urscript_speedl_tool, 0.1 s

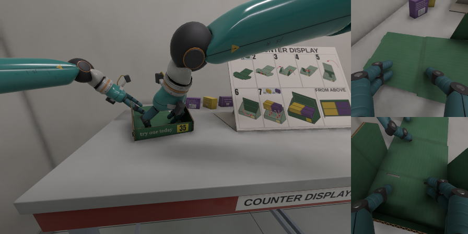R -48 136 352, -32 78 54, 80 -8 59, 69, tips 0 -43 145, 12 43 147, -12 42 147. L -154 133 502, 61 65 46, 52 11 -85, 66, tips 0 42 146, 12 -41 146, -12 -42 147. Base. Head 7 19. Camera 158, 0 32 95, 100 0 0

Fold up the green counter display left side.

speedl(in_tool([0.000, 0.000, 0.000, 0.00, 0.00, 0.00]), a=5) # right
rq_move(101) # right
set_thumb([0.000, 0.000, 0.000]) # right
set_index([0.000, 0.000, 0.000]) # right
set_middle([0.000, 0.000, 0.000]) # right
speedl(in_tool([-0.004, 0.000, 0.005, 0.00, 0.00, 0.00]), a=5) # left
rq_move(122) # left
set_thumb([0.000, 0.000, 0.000]) # left
set_index([0.000, 0.000, 0.000]) # left
set_middle([0.000, 0.000, 0.000]) # left
set_base([0.000, 0.000, 0.00])
set_head([0.00, 0.00])
